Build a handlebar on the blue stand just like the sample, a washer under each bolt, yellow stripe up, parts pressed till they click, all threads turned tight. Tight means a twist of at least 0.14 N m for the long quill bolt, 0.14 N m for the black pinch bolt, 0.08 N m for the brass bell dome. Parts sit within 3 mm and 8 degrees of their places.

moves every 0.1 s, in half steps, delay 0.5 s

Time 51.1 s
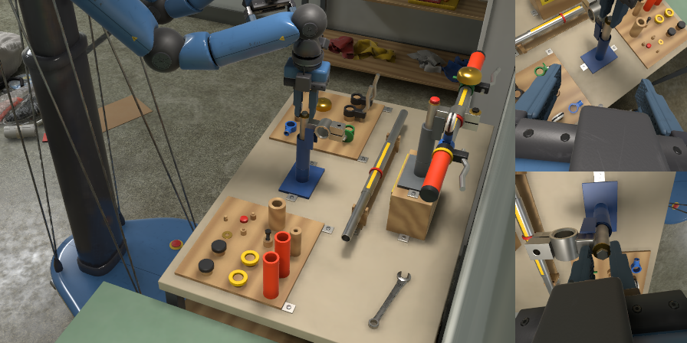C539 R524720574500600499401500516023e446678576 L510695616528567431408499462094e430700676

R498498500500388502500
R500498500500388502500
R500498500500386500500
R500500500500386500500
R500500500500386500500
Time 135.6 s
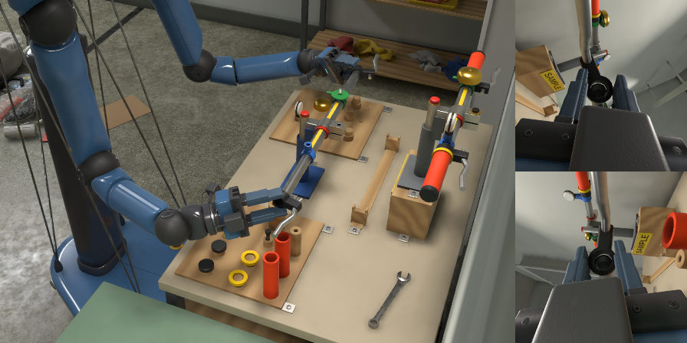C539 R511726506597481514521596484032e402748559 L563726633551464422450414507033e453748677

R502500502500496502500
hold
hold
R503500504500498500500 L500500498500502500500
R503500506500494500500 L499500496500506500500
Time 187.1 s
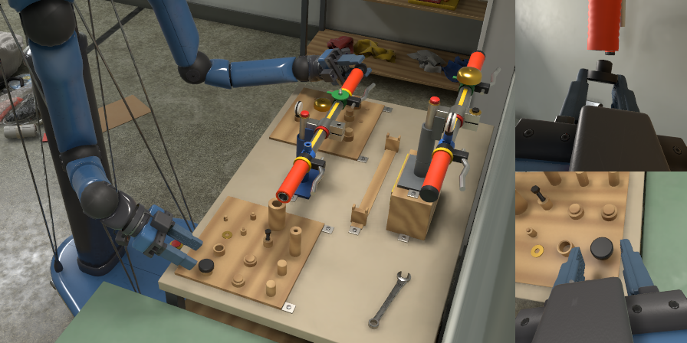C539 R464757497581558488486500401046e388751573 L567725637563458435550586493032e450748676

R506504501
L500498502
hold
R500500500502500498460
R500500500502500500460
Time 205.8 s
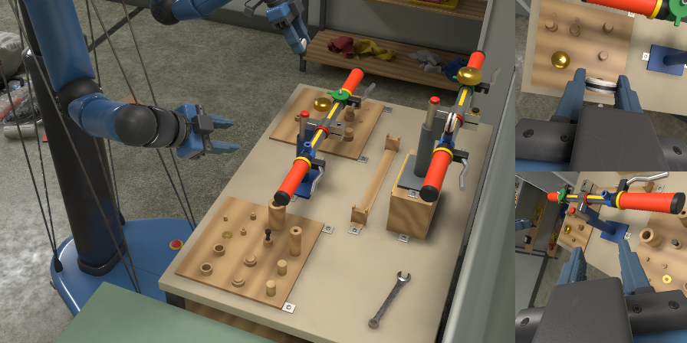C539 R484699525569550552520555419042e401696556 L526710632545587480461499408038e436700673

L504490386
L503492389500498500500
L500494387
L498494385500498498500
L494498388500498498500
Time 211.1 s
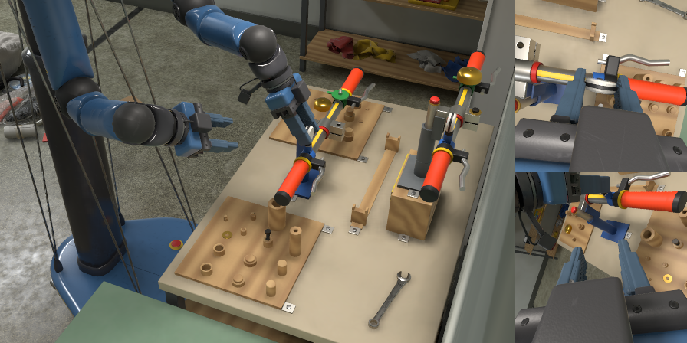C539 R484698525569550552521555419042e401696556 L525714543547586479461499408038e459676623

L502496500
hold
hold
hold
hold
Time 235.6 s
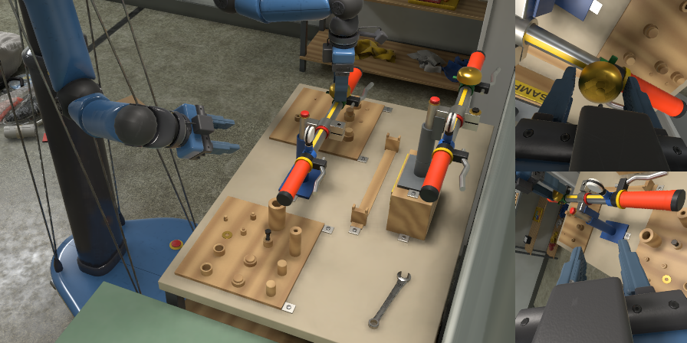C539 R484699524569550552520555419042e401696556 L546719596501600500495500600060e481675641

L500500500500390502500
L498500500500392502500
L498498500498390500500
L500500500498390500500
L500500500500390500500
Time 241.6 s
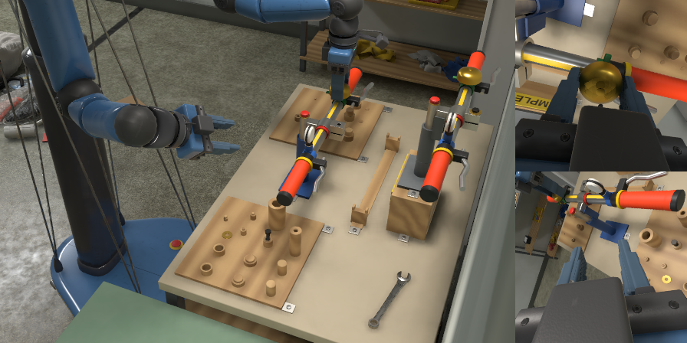C539 R484699524569550552520555419042e401696556 L546720596501600500535500594051e481675641

hold
L500500502
hold
L498500500500492500500
L498500500500456500500
L500500500500420500500
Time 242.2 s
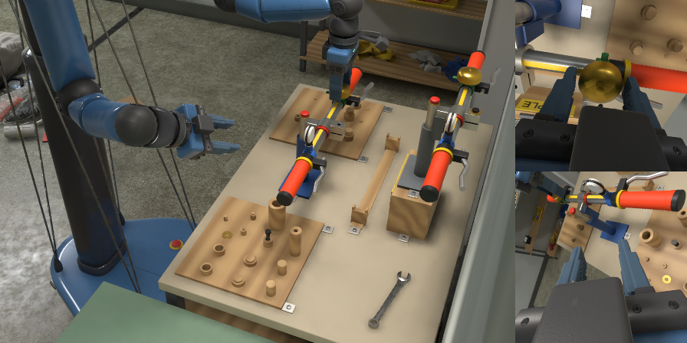C539 R484699524569550552520555419042e401696556 L546719596501600500540500592059e481675641

L500500500498404500500
L500498500498400500500
L500498500500400500500
L500498500500400500500
L498500500500398500500
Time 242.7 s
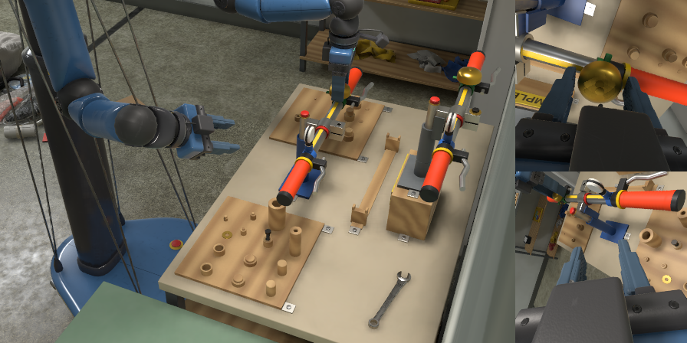C539 R484699524569550552520555419042e401696556 L546720596501600500517500599061e481675641

L498500500500398500500
L500500500498400500500
L500500500498400500500
L500500500500400500500
L500498500500400502500
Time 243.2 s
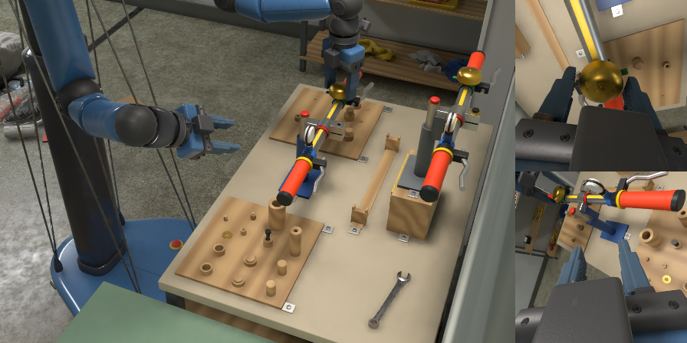C539 R484699524569550552520555419042e401696556 L546719596501600500429501571061e481675641

L500498500498400500500
L500500502498406500486
L498500500500442500500
hold
L500498500500498500500
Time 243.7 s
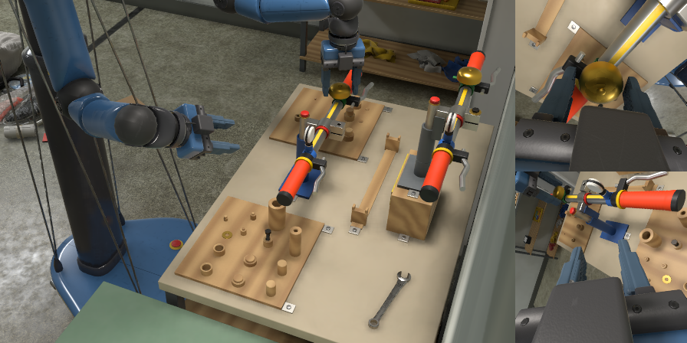C539 R484699524569550552520555419042e401696556 L546720596501600500402501482061e481675641

hold
hold
L500500502500508500500
L500500502500548500500
L500500502500590500500
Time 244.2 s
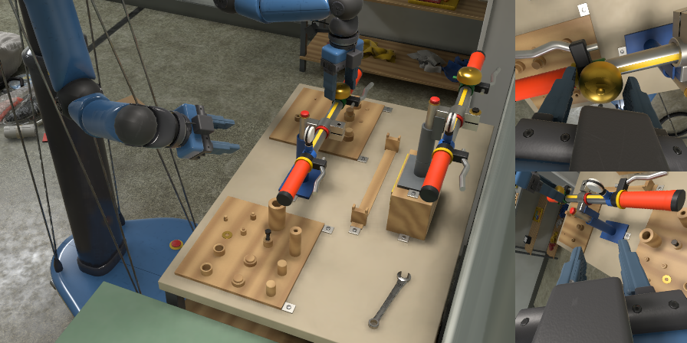C539 R484699524569550552520555419042e401696556 L546719596501600500426501433058e481675641

L500500502500610500500
L500500500502612500500
L500500502502612500500
L500500502500614500500
L500500502500612500500
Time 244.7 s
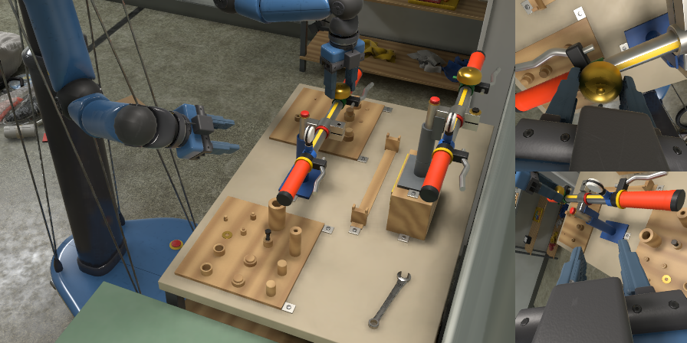C539 R484699524569550552520555419042e401696556 L546719596501600500411501454051e481675641

L500500502502614500500
L500500500502616500500
L498500498500608500500
L498500500500568500500
L498500500500524500505
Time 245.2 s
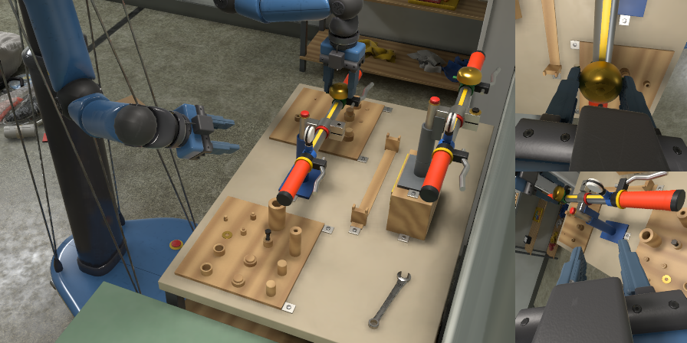C539 R484699524569550552520555419042e401696556 L546719596501600499417501556052e481675641

hold
hold
hold
hold
hold
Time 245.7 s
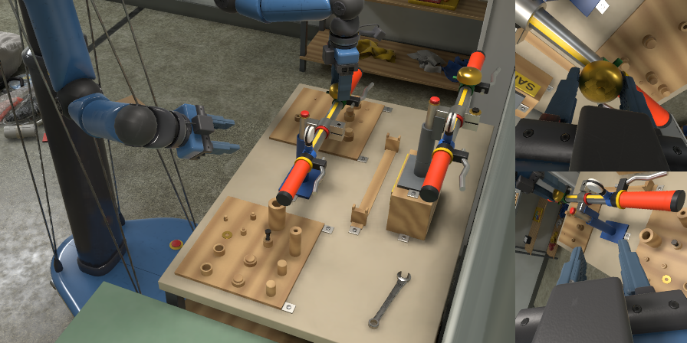C539 R484699524569550552520555419042e401696556 L546720596500600500485500599051e481675641

L498500502500502500510
L498500502500502500507
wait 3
L500498500
R500508500496498503500 L500490500
R500526500489496506500 L500478500
R500554502477490511500 L500468500498496500500
R500584502464484517500 L500458500492486501500
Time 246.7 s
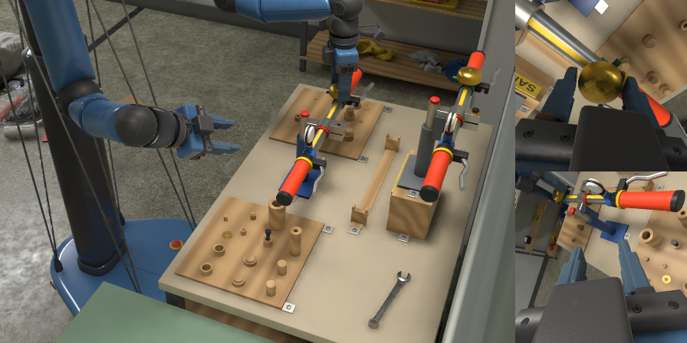C539 R484699524569550552520555419042e401696556 L546720596500600500486500599058e481675641

R500602502457476522500 L498458500484470504500
R496608503453470525500 L496468501477452507500
R494606501451466525500 L494476503471442512500
R490602501451462527500 L494476503470440516500
R488596502453458527500 L493476505471440520500
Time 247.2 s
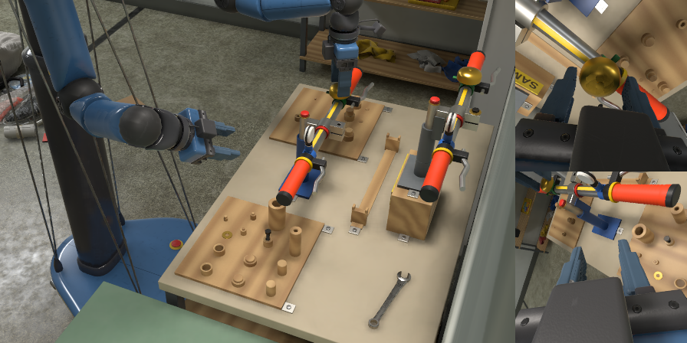C539 R485705524565558550521549415042e402696557 L546716596501600499485501599058e481675641

R486590500455456526500 L492474503473442522500
R484584498459454526500 L490472503473442524500
R484576498461452526500 L489470506472442528500
R486560500469458523500 L489470508472446530500
R490538501480472515500 L489470508474450532500
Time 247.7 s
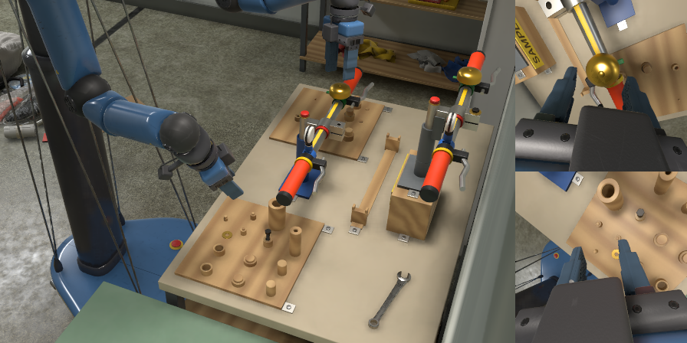C539 R484734525535588532541516410042e405696560 L545707597497597476443518580058e481678647

R494518499489484508500 L491476505480458529500
L494482503487472520500
L496490501491486511500
R500500500 L498496500
hold
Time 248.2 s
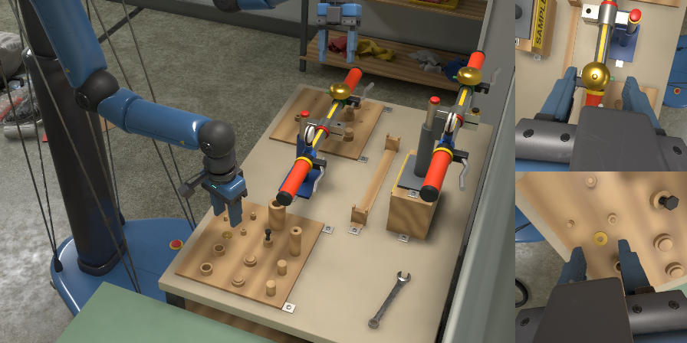C539 R480755525505600507572501430042e409696563 L543700598495587452409515537058e479683656

L500500500500500500500
hold
R500506502
R500518502
R500530500
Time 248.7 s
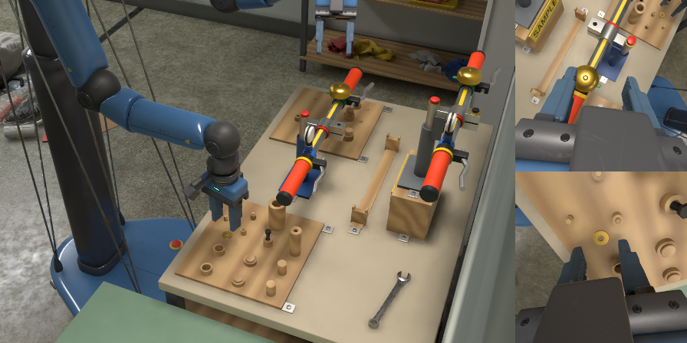C539 R479759525499600500579500438042e410696564 L541695599495579438400500509058e477685659

R500540500
R500536500
R500524500
R500512500
hold
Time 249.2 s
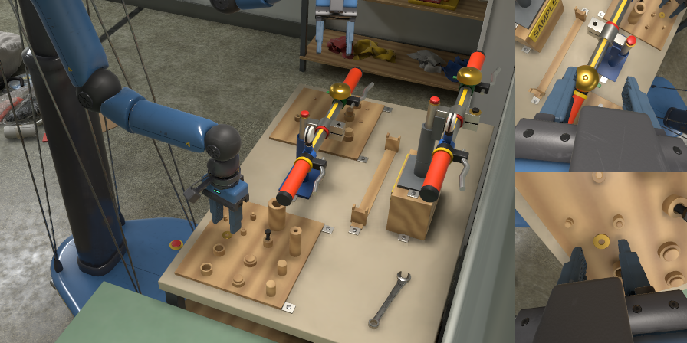C539 R479762525499600500579501438042e410696564 L541695599495578438400500509058e477685659

R498502500498500498478
hold
hold
hold
hold
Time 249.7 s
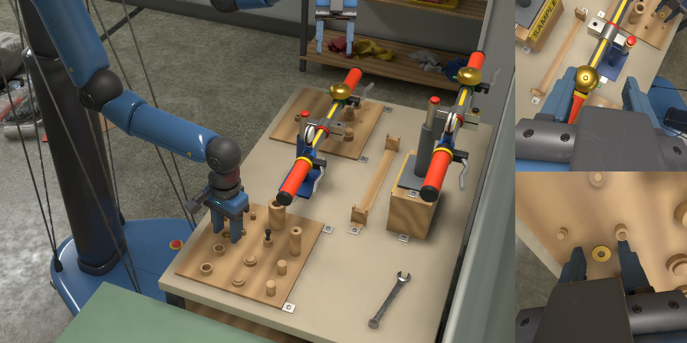C539 R479769525500600500579501438041e411695563 L541695599494578438400500509058e477685659

R500502500
hold
hold
R502496500
R500488500
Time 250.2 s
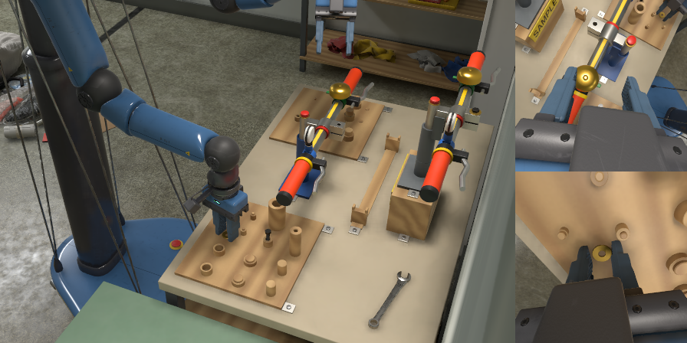C539 R479769525500600500579500438023e410696564 L541695599495578438400500509058e477685659

R500472500
R500462502500498502500
R510456515501492504500
R524450529501482504500
R541446547501470506500
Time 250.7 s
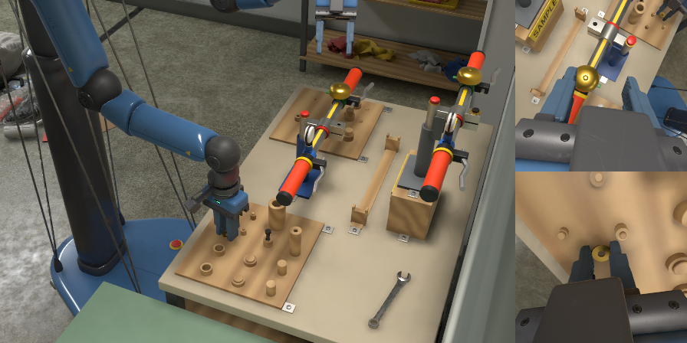C539 R479768525500600499579499438023e410696564 L541695599494579438400500509058e477685659

R553446563501460508500
R559446573501458508500
R559442573501458506500
R560440570501460504500
R562438568501462504500
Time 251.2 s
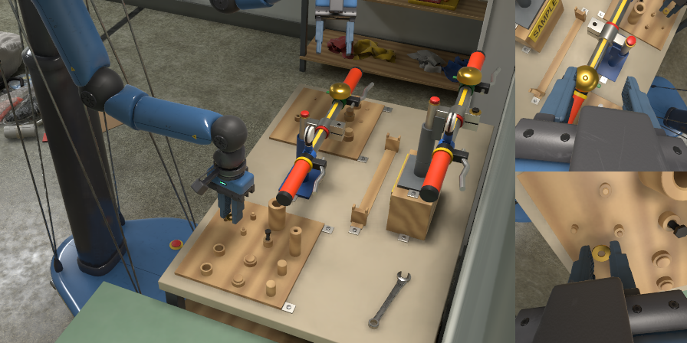C539 R483757529498600499585501447023e411695565 L541695599495579438400500509058e477685659

R566436565500464502500
R569436559500468502500
R575436548502476502500
R582434537506482499500
R589440528506486497500
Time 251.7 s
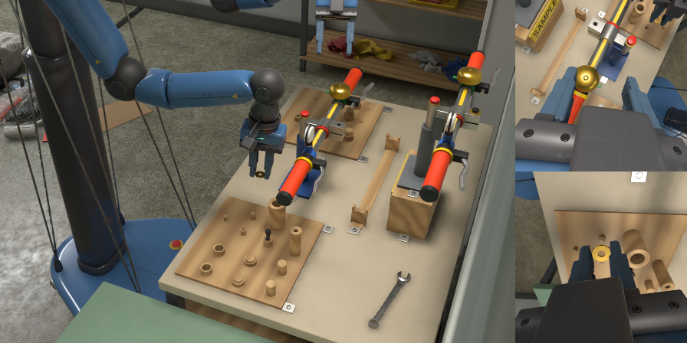C539 R500741549493600497598507483023e425691568 L541695599494579438400500509058e477685659

R592450523505490495500
R592470521505494491500
R585490516503496490500
R562500511501498490500
R537504507501500490500
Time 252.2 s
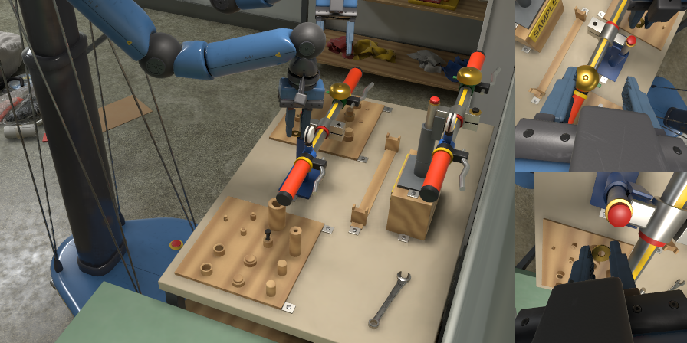C539 R521723562492600497599508509023e445679571 L541695599495579438400500509058e477685659

R516504502
R504500499
hold
hold
R498506500
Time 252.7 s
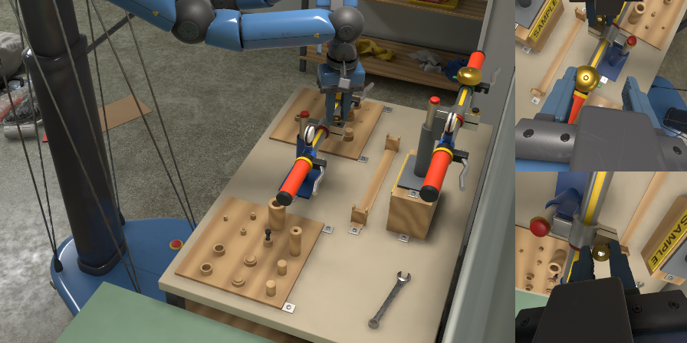C539 R542718567499600500599501514023e463658572 L541695599495579438400500509058e477685659

R498512500
R498514498
R498512498
R498510500
R500506500
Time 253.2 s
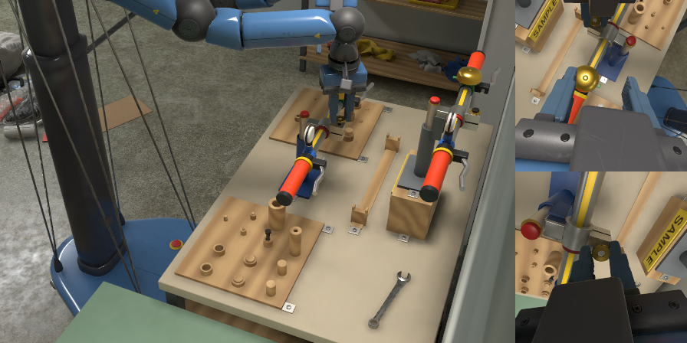C539 R544718567501600500599499513023e463657572 L541695599494579438400500509058e477685659

R500502500
hold
hold
R500502500500502500510
R500502500500502500507
